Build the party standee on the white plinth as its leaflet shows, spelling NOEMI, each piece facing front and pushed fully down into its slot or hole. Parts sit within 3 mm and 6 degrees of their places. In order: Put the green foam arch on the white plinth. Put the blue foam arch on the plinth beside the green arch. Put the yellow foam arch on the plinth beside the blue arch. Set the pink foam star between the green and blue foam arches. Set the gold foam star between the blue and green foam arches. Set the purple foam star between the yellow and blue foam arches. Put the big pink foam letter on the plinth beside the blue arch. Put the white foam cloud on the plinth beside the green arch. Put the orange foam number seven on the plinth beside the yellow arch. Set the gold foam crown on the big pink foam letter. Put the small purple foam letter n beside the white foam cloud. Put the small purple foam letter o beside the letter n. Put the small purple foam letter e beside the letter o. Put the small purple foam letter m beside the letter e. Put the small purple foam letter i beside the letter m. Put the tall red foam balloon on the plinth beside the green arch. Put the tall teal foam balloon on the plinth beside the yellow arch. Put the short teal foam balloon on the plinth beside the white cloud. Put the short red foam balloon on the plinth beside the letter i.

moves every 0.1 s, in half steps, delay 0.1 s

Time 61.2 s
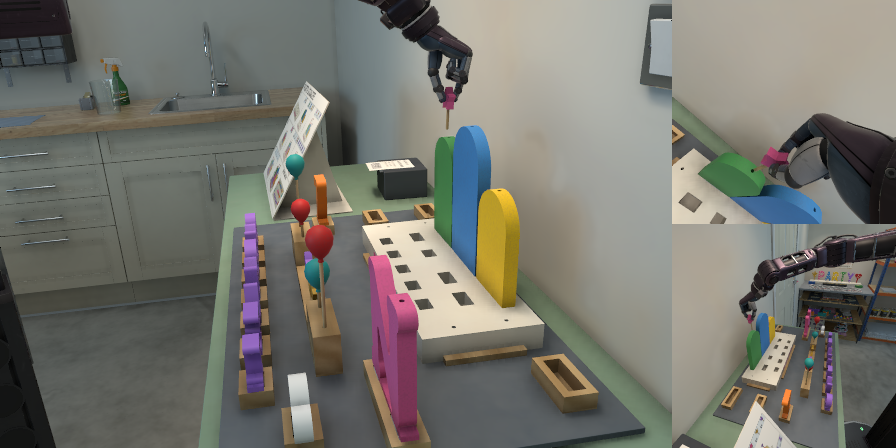C521 R549539498500600491599501514002t514528604i514547605m506538552r491536547l482535543e480480449

hold
hold
hold
hold
hold
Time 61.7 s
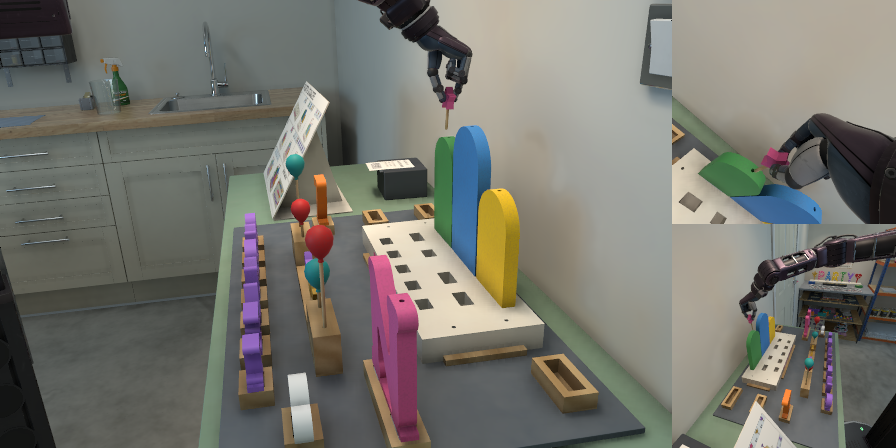C521 R549539498500600491599501514002t513528604i514548605m506538552r491536547l482535543e480480449

R496498498500500498500
R496500498502502496500
R496500498503504494500
R496502498505504493500e499496488
R496500498505504493500
R498500498
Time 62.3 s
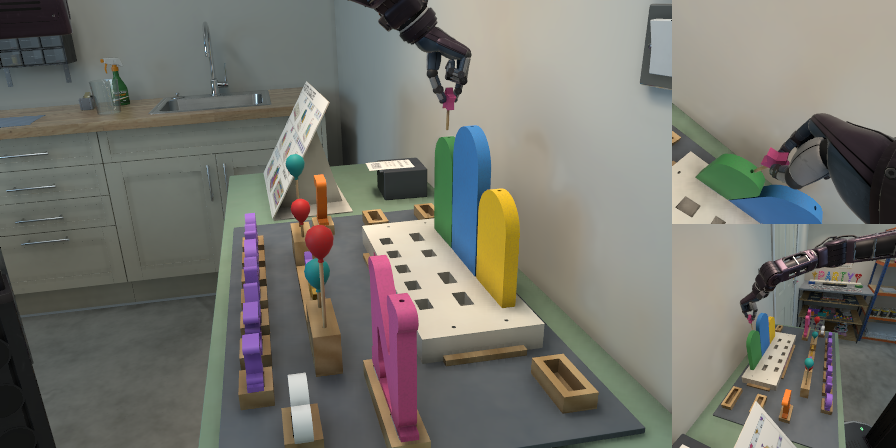C521 R549539498503600493599498512002t513528604i514548605m506538552r491536547l482535543e480480447

R498498498502502496500
Rt502510497
hold
hold
hold
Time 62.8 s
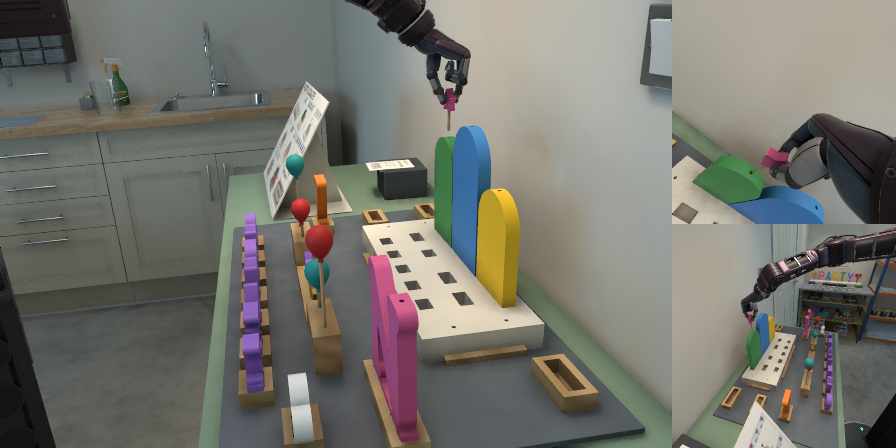C521 R549540497506600495599495511002t513528604i514548605m506538552r491536547l482535543e480480446

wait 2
R496500500
R496504500
R496506502
R496508502
R496508500
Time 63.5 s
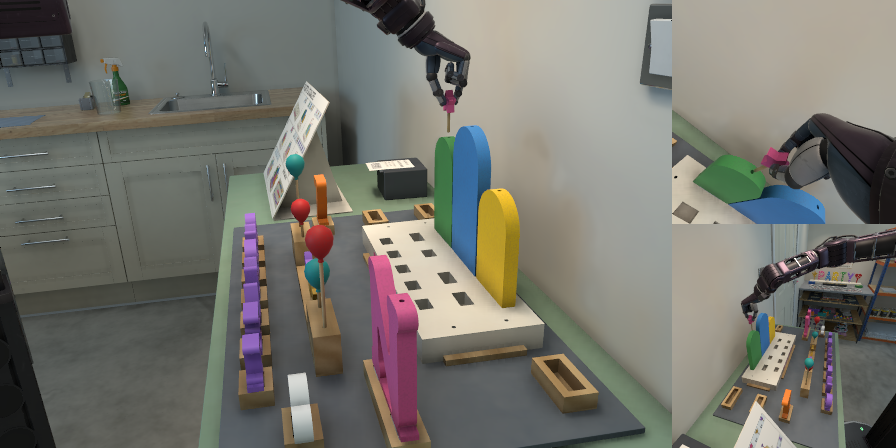C521 R549540497506600495599495511002t513528604i514547605m506538552r491536547l482535543e480481446

R498508500
R498506500
R498508500
R496508500
R496510500
